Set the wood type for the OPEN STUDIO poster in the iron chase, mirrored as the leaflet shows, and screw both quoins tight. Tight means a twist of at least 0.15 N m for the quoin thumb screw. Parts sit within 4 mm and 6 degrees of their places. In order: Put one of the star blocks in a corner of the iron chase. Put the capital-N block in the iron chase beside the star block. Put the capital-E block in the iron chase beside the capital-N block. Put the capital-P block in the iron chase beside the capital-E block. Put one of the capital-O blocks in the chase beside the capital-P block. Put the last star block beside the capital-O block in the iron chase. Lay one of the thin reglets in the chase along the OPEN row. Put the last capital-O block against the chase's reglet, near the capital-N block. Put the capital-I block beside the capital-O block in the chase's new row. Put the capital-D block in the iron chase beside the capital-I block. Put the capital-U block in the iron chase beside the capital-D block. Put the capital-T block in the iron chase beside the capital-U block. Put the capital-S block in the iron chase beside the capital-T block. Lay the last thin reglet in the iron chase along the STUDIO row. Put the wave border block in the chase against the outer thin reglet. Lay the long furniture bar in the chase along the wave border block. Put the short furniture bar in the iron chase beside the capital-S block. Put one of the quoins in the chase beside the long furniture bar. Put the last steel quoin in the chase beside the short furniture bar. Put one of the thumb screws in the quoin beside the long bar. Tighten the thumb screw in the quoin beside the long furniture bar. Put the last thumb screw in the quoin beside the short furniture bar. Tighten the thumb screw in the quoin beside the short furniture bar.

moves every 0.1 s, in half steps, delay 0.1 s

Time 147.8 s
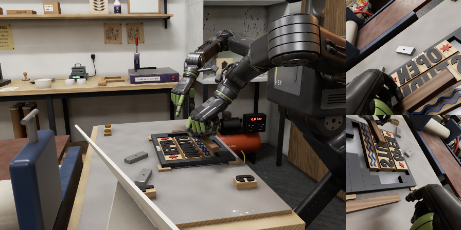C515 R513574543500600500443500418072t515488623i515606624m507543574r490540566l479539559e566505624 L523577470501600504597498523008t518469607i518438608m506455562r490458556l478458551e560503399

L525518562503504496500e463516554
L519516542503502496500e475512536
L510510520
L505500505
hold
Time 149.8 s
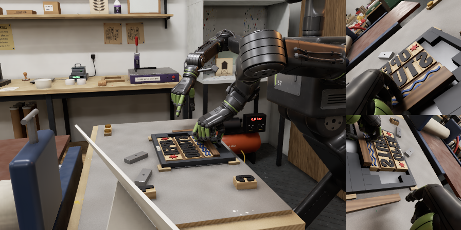C515 R513574543500600500443500418072t515488623i515606624m507543574r490540566l479539559e566505624 L527587481490599500599510513008t519470607i518438608m506455562r490458556l478458551e549510414

hold
hold
hold
L502498498
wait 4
L502498498
hold
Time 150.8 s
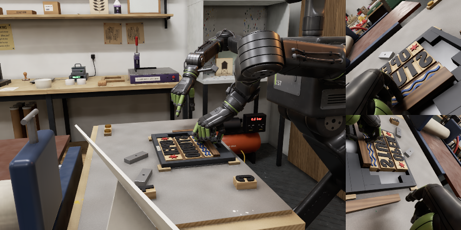C515 R513574543500600500443500418072t515488623i515606624m507543574r490540566l479539559e566505624 L527587481489599500598511514008t518469607i518438608m506455562r490457556l478458551e549510415

hold
R504502491500490500500t500506501i500488501 Lt499493496i501506497
R507506483498476502500t500511501i500483500e489512496 L501498496t500498499i501502499
R511512474495464503500t500514501i500485496e483522495 Lt500502500i500499500
R512516466493454503500t499512496i500486483e473530491 Lt500504501i500497500
R514520460493444503500t500511490i501489484e463530483 L500496498t499505501i499495500
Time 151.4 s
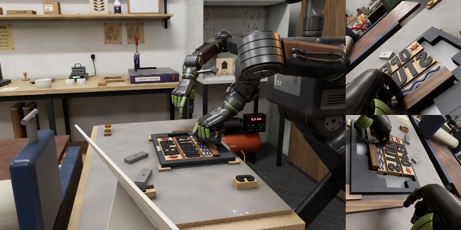C515 R513575540499600499453499412056t516497624i515590624m507543574r490540566l479539559e563507623 L527587481489599500598511514008t518469606i518437608m506455562r490457556l478458551e549510415

R514522456492438501500t500512483i501491489e455530477 L500492498t499503500m500500501
R514518460492442501500t501510486i501490497 L502480498m500501505r500502503l500501501
R512512466492450501500t501512492i501495500 L502468498500500500500m500501506r500502506l501502505
R511510474496464501500t501511497i501495500 L504460499m500500506r500502506l500502504
R508508481496476501500t500502500i500498500 L501456496m500500506r500500502l501501506
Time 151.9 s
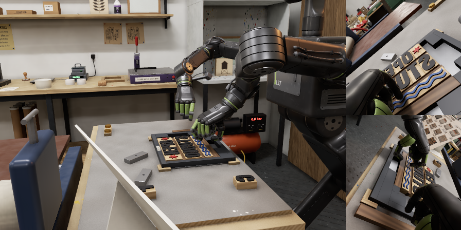C515 R517581529501600492507491401024t516518607i517571607m507543574r490540566l479539559e552514616 L527583481489599499598511514015t517474607i517432608m506456567r490459559l478459553e550508414

R506504491498488502500t499499500i500495499m500500499r500500499l500500499 L487460483500502500500m500501505r500500502
R503500496500496500500t500499500i500498500m499500500r500501500l500499500 L473472469500506498500m500501504r500501503l501501504e528476460
Rt501504500l500500501 L454484451500510498500l500500502e539482442
Rt501505500m500500501r500500501l500500501 L439496436500514498500r500500502l500500501e545498435
Rt500502499i500497499m501500500r500499500 L427500423500516498500e549504432
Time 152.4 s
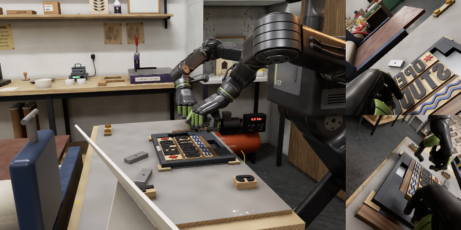C515 R518582526502599490518490402018t517523607i517567607m506543574r490541566l479539559e549515614 L521575475491600500599509510015t517474607i517432608m506457574r490460565l479461559e556501405

Rt500504498i501494498m500500497r500500497l501500497 L420498418500516498500e548504440
Rt500500499i500499500m500501500r500500499l501500500 L416498413500516498500r500500501e544504451
Rt500500501i499503501m500500501r500500501 L416500413500518498500e533504465
Rm500500502 L416504413500518498500
L418510416500516498500
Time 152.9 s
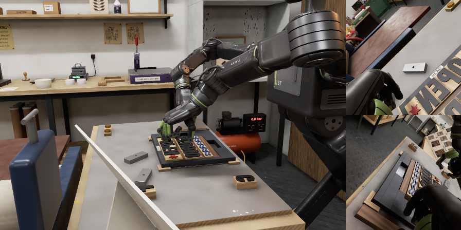C515 R518582526502599490518490402013t517527606i518565607m506544574r490540565l479539559e549515614 L499575453494600501600506495015t517474607i517432608m506457574r490460566l479461560e567502391

L427518423500514498500
L439524436498512500500
L454524453498510500500
L471520470500508500500
L486510485e493504507
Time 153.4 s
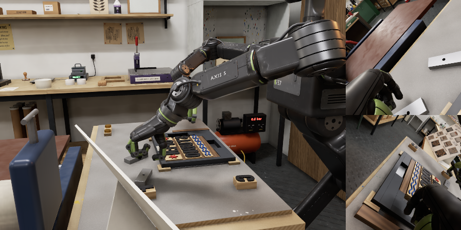C515 R518582526502599490518490402014t517527607i517567607m506543574r490540566l479539560e549515614 L480581434496600501598504482015t517474607i517432608m506457574r490460566l479461560e567507390

Le495498505
hold
hold
hold
hold
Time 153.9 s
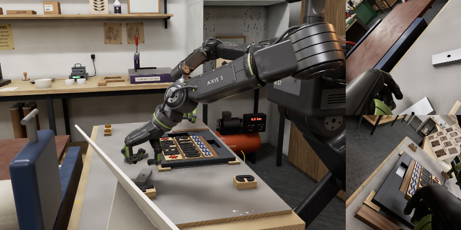C515 R518582526502599490518490402014t517527607i517567607m506543574r490540566l479539560e549515614 L478582433496600501598504480015t517474607i517432608m506457574r490460566l479461560e566508391

R502498500
hold
hold
R502498500
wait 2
R502512500
R502526500
R502534500
R504534501
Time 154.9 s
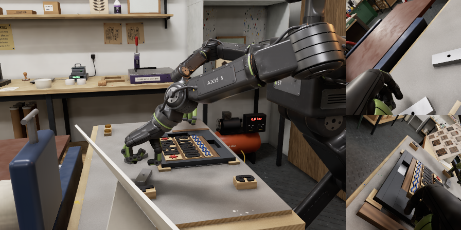C515 R518585527502599490518490402014t517527607i517567607m506543574r490540566l479539560e549516614 L478582433496600501598504480015t517474607i517432608m506457574r490460566l479461560e566508391

R502528500
R502518500
R502508500
hold
Ri499501502
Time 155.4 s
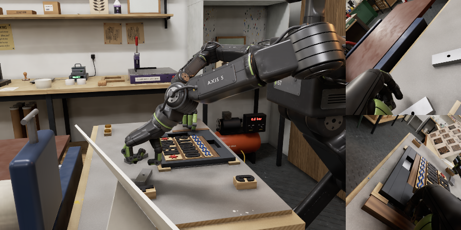C515 R518591527502599489518489402014t517527607i518566606m506543574r490540566l479539560e548519613 L478582433496600501598504480015t517474607i517432608m506457574r490460566l479461560e566507391

hold
Rt501505500i500497502
R504510501
Ri500496501
R504510503t500502499i500497501
Rt500502499i500497501
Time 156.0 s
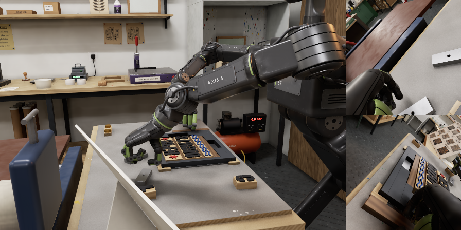C515 R518591526502599489518489402008t518531607i518563607m506543574r490540566l479539560e548519613 L478582433496600501598504480015t517474607i517432608m506457574r490460566l479461560e566508391

Rt500499499i500500501
Rt500501499i500498500m500500498r500500498l500500498
Rm500500497r500500497
R504508503t500503499i500497500m500500497r500500497l500500497
R504498503m500500497r500501498
R504484503r500501498l500501498
R502464500t500503499i500497500e502480500
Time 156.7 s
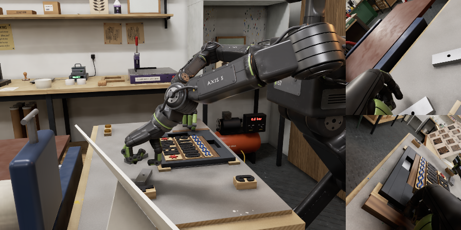C515 R518591526502599489518489402006t518532606i518562606m506543571r490540563l479539557e548519613 L478582433496600501598504480015t517474607i517432608m506457574r490460566l479461560e566508391

R502450498t500503499i500497499m500500499r500501498l500501499
R502448498t500503499i500496499m500501498l500500499
R504460501t500499501i500500501m500500505r500499505l501499504
R502480500t500502500i500498500m500500504r500499503l501499503
Rt500498501i500501501m500500505r500499504l500499503
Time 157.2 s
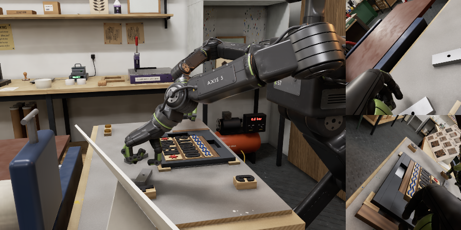C515 R518580527502599490518490402000t518536604i519557606m507544569r490541562l479540556e550515615 L478582433496600501598504480015t517474607i517432608m506457574r490460566l479461560e566507391

Rt500499501i500501501
R502500500t499490501i498510501l500500501
R498508502498500500500t499489502i498512500
R495518505496498499500t500491502i499509500
R497528506494498499500t500496500
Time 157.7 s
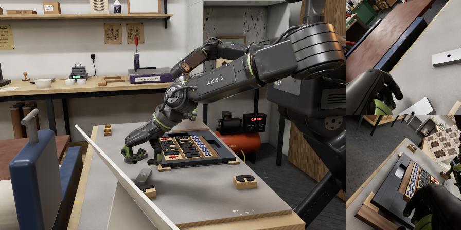C515 R517581527502599490518489402013t517528606i517566607m507544574r490540566l479539559e550515615 L478582433496600501598504480015t517474607i517432608m506457574r490460566l479461560e566507391

R499532504494500499500
R502532502
R502528500498500502500
R502520498498500502500
R502514500
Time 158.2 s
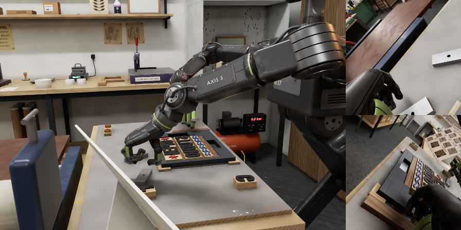C515 R517589528503599486519485403018t517524606i517570607m507544574r490540566l479539559e549520615 L478582433496600501598504480015t517474607i517432608m506457574r490460566l479461560e566507391

R502508500
R502504500
R502502502
R501502506
R500502510
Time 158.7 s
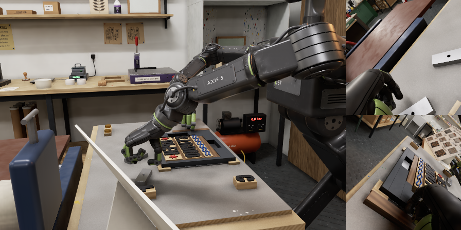C515 R517591528503599485518484403018t517524606i517570607m507544574r490540566l479539559e549521615 L478582433496600501598504480015t517474607i517432608m506457574r490460566l479461560e566507391

R499502514
R499502516
R499502518
R499502516i500498501
R500502510i500497501
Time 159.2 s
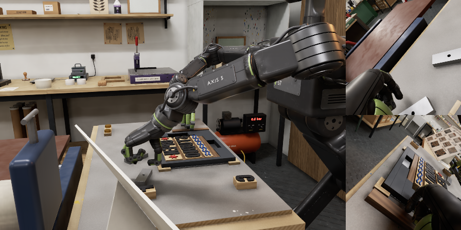C515 R516591531503599485519484403019t517524606i517572607m507544574r490540566l479539559e551522616 L478582432496600501598504480015t517474607i517432608m506457574r490460566l479461560e566508391

R501502504504500501500
R504502501506500501500i500496500
R507502495508500501500e489486492 Le500500500
R509504494508500501500i500496500
R509502496i500497500
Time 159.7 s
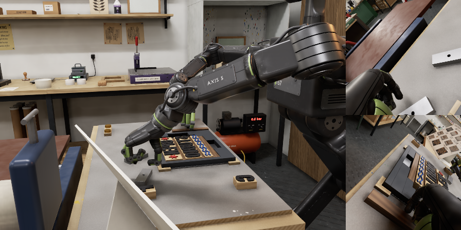C515 R516591531502599488519488403019t517524606i517570608m507544574r490540566l479539559e550520616 L478582433496600501598504480015t517474607i517432608m506457574r490460566l479461560e566508391

R506500499502500500500
Ri500501499
Ri500502499
Ri500502500
Rt501508500i501493500
R501498496500504500500t500505500i500499500
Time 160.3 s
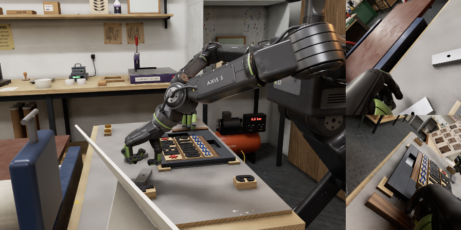C515 R517592531502599490519490402018t517524606i517569607m507544574r490540566l479539559e550519615 L478582433496600501598504480015t517474607i517432608m506457574r490460566l479461560e566507391

R503500493t500504499i500496499m500500498r500501498l500500499
R503500494500502500500t500506497i501494497m500500497r500500497l501500497
Rt501507497i502491497m500500497r500500497
Rm500500497r500500497l501501497
Rt501508498i501493498m500500497r500500497
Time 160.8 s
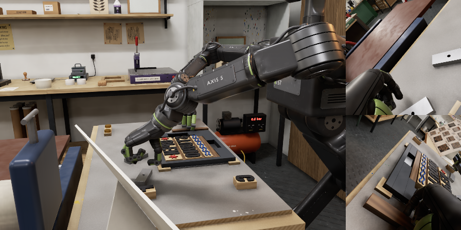C515 R517592530502599490517490402008t517531605i518563606m507544571r490540563l479539557e550519615 L478582433496600501598504480015t517474607i517432608m506457574r490460566l479461560e566507390

Rt501508497i501492497m500500497r500500497l500500498
Rt501509497m500500497r500500497l500500498
Rm500500497l500500498
R502496498m500500497r500501497l500501498
R502484498
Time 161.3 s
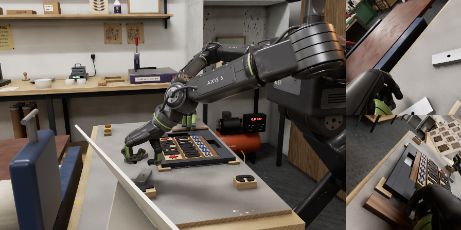C515 R517592530502599490517490402008t518531606i518563607m507544567r491540559l479540553e550519615 L478582433496600501598504480015t517474607i517432608m506457574r490460566l479461560e566507390

R502470498m500501498l500501499
R502458500m500501498r499501499l500501499
R501452494
R492454478504500499500
R482464456509500498500t500509496r500502499e457474459
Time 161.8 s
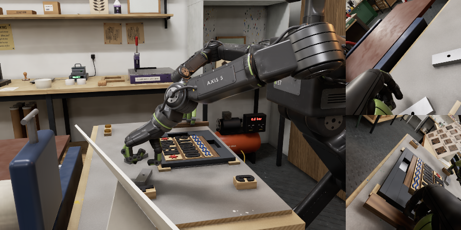C515 R517586530502599490517490402008t518531606i518563607m507545563r490541557l478541552e551517616 L478582433496600501598504480015t517474607i517432608m506457574r490460566l479461560e566507390

R468482433511500498500e435472433
R460498417514498499500e425472411
R461508415515498497500
R465508424513500498500
R476508445510500500500
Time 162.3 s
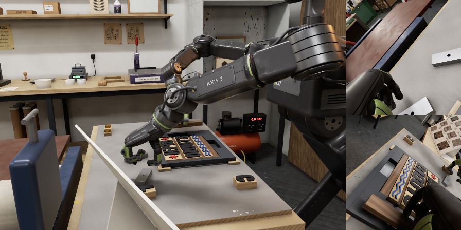C515 R508581512505600501518500402008t517531606i518563607m507545563r490543556l478542551e535511597 L478582432496600501598504480015t517474607i517432608m506457574r490460566l479461560e566508390

R484506465506500501500
R493502484
hold
hold
hold
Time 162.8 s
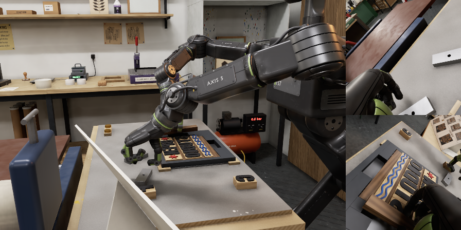C515 R504583504505600506517505402008t517531606i518563607m507545563r490543556l478542551e529511587 L478582432496600502598504480015t517474607i517432608m506457574r490460566l479461560e566508390

hold
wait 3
R501506504506502499500 L504510501t499505500i499495500
R501512506511504498500 L504524501
R502514502508504499500 L504534501498500500500
R502514500 L504534501
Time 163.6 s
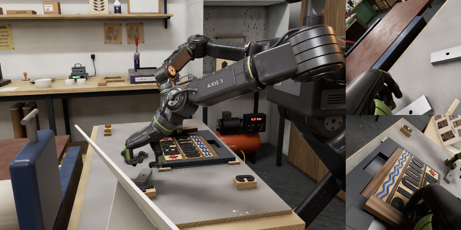C515 R504584505506599510516509402008t517531606i518563607m507545563r490543556l478542551e529510586 L478585433496600501598504480021t516478607i517428608m506457574r490460566l479461560e566509390

R496508499 L502526502
R492502501e496502491 L502518502
R494500499499498504500e497498493
R500502498499496508500e500500500
R501502494497498507500
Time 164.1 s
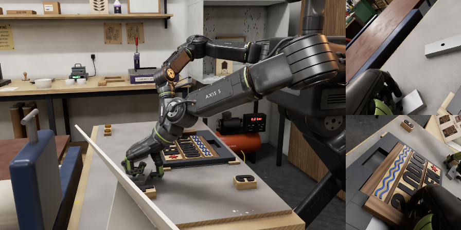C515 R503587505505599511516510402008t518531606i518563607m507545563r490543556l478542551e528511584 L478591433496600501598504480022t516479607i516427608m506457574r490460566l479461560e564512391

R501502492493500503500
R503502496486500499500
R502502500480500498500 L502500500
R501502504480500498500
R501502506486500501500
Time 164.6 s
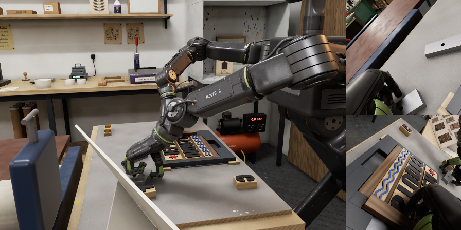C515 R503587503502600504516503401008t518531606i518563607m507545563r490543556l478542551e529514588 L478591433496600501598504480022t516479607i516427608m506457574r490460566l479461560e564512391

hold
R502500502498500500500
hold
hold
hold
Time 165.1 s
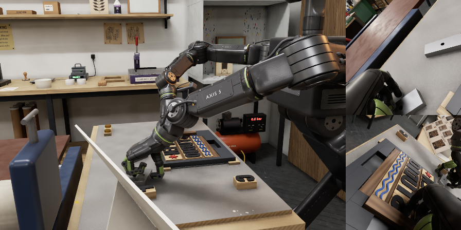C515 R503588504503600495516494402008t518531606i518563607m507545563r490543556l478542551e531517591 L478591433496600501598504480022t516479607i516427608m506457574r490460566l479461560e564513391

hold
hold
Rt501509495i501492497 L502496502
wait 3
R502500500t501505498i501496499 L502500502t501490500i501510500
Rt500499500i500499500 Lt501497499i501503499r500500499
Rt500498500i500502500 L502500500t501497499i501504499r500499500
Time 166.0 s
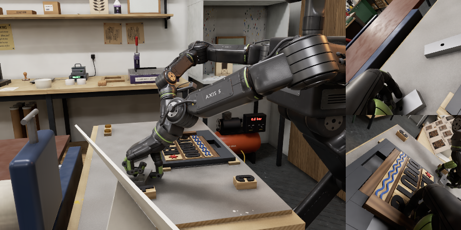C515 R503588504503600495516494402008t518531606i518563607m507545563r490543556l478542551e531517591 L478591433496600501598504480015t517475607i517432608m506457574r490460566l479461560e564512391

Rt499496500i499504500 Lt500502499i500502499
R502496500 Lt500498499i501506498m500500498r500500498l500500498
R502490500t500498500 Lt500494498i501509497m500500497r500500497
R502478500i500502501e500484498 Lt500493498m500500497r500500497l501500497
R502468498t500499500m500499505r500498504l500499502 Lt501491498i502509497m500500497r500500497e497496504
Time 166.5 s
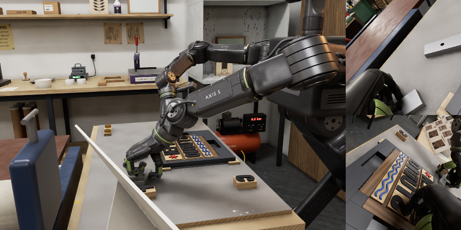C515 R503587504503600495516495402014t517527606i517567607m507545563r490543556l478542551e531517591 L478592433496600501598504480013t517474606i518435607m506457572r490460564l478461558e564513391

R504460499m500498507r500499503l501498505 Lm500500497r500500497l501499498
R502454500500502500500m500499507r500498506l500499504 Li502510496m500500497r500500497l501499498
R496456501500514500500m500500506r500499504 L502488502i501510496m500500497r500500497l500500498
R487460502500528500500r500500504l500500502 L502474502m500500497l500500498
R479474504502544500500r500500502 L502456502t500492496m500500497r500499497l500500498
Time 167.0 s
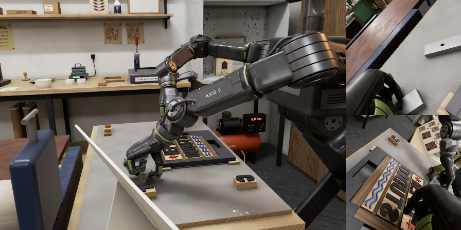C515 R502576504502600495509495401015t517526606i518567608m507543572r490541562l478540556e532511593 L478590433496600501598504480013t518474607i518435608m506457567r490460559l479460554e564512392

R473490503502556500500r500500502l500500502 L506450503
R469496502502560500500m500500501r500500502e507436483 L512450510500498502500m500499498l500499498
R469498500504562501500r500500502l501500501 L523454519500496502500
R471496501504558501500r500499501l501500501 L528464526500494502500m500499498r499499499
R477496502502550500500r500499501 L533478529500494502500e504478503
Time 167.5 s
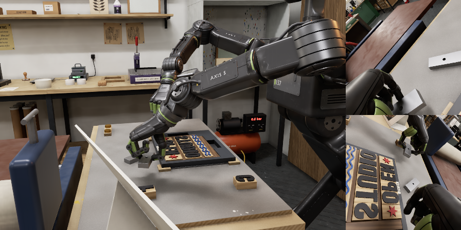C515 R494575504500600497458498409015t517526606i518567608m507543574r490541566l478540558e534495590 L481579436495600500598505482013t518474607i518435608m506456564r490459557l478459551e567506390

R479496502500544500500l500499501e509428430 L535486531500494502500e502484502
R481498503500542500500e503462452 L535490533500494502500
R477500504502550498500e490510488 L548492546497490504500
R467500504502566498500e477548512 L567494565497486506500
R462498507502572498500e472564511 L579494578497486506500
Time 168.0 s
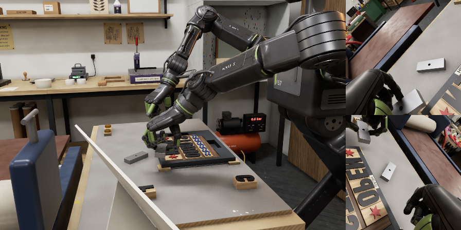C515 R487575505500600500423499436015t517526606i518567608m507543574r490540566l478539559e535482578 L492577445492600499599508490013t518474607i518435608m506455562r490458556l478459551e569502389

R464496506502566500500e472560499 L581496580497486506500
R473498503502552500500e477550494 L583498579497484506500
R482498501500536500500e484530487 L583498578497484506500
R491498502500520500500e492512488 L583502578495484503500
R500498502500508500500 L583506578495484503500
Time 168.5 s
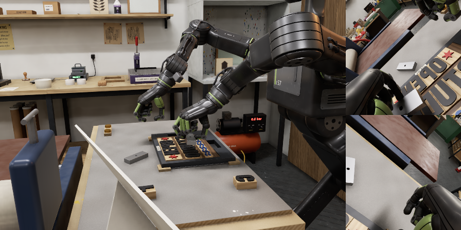C515 R479574506500600500402500479015t517526606i518567608m507543574r490540566l478539559e529496578 L514576466486599495599514504013t518474607i518435608m506455562r490458556l478459551e561502398

L578512573495486503500
R502498500 L567518565497488504500
L554520551498490502500
L539518534498492502500e474522562
L523512519e486512540
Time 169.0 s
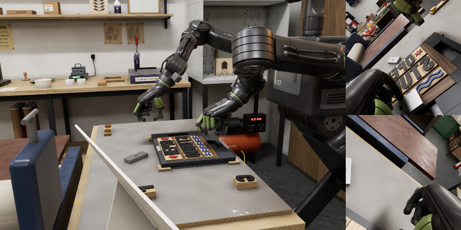C515 R479574506500600500402500481015t517526606i518567608m507543574r490540566l478539559e529496577 L531581483484598490597517515013t518474607i518435608m506455562r490458556l478459551e546508421

hold
hold
L502498498
hold
hold
R502496498 L502498498
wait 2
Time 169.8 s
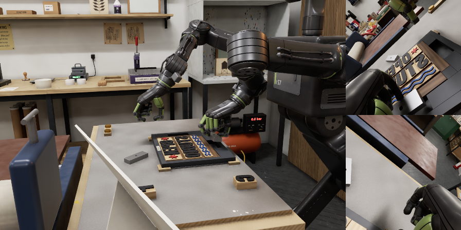C515 R479574506500600500402500481015t517526606i518567608m507543574r490540566l478539559e529496577 L533582485484598490597518516013t518474607i518435608m506455562r490458556l478459551e545509426

R502498498 L502500498
L503506496498502498500
L503514496497502495500
L502516498
L502512500
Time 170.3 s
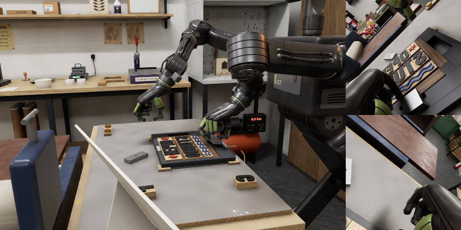C515 R479574506500600500402500481015t517526606i518567608m507543574r490540566l478539559e529496577 L533585484486598488598516515013t518474607i518435608m506455562r490458556l478459551e545511426

L501506506
L500500510
L501500506508502501500
L504502501514502503500
L508502499
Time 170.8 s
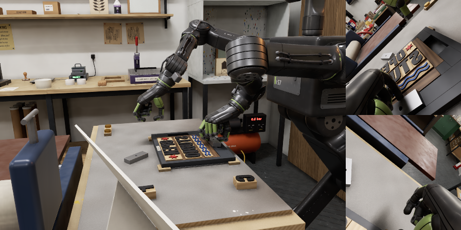C515 R479574506500600500402500481015t517526606i518567608m507543574r490540566l478539559e529496577 L533587485485598490598516515013t517473607i518435608m506455562r490458556l478459551e544513427

L512498502504500499500
L508498501504500491500e505494487
L504500499506502481500e511492476
L502500498506502481500
R504496499 L500500498505500487500
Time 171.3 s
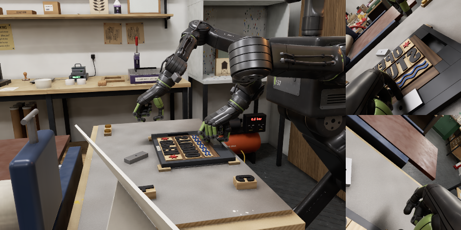C515 R479574506500600500402500481015t517526606i518567608m507543574r490540566l478539559e529496577 L533588485491600496598509515013t517473607i517434609m506455562r490458556l478459551e546513422

hold
L502498498500500498500
hold
hold
R501500486500510500500t500495500i499506500 Lt499495498i501508496r500499500
